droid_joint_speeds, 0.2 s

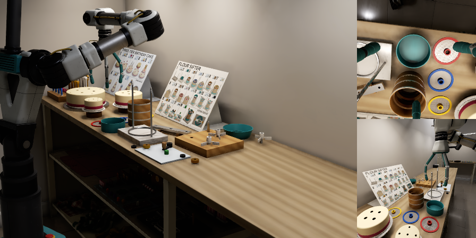R joints 124 32 -91 121 116 -89 41, 474 -26 225, 0 0 -100, 67 75 0, 129, tips 0 -71 200, 62 35 200, -62 35 200. Torso joints 249. Base. Camera -1084 -1694 674, 75 60 -26, 63 -78 0

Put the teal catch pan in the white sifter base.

[-0.21, 0.10, -0.41, 0.15, -0.46, 0.37, 1.10, 0.36, 0.000, 0.017, -0.009, -0.005, -0.002, -0.009, 0.005, -0.002, -0.009, -0.007, 0.000, 0.000, 0.00]
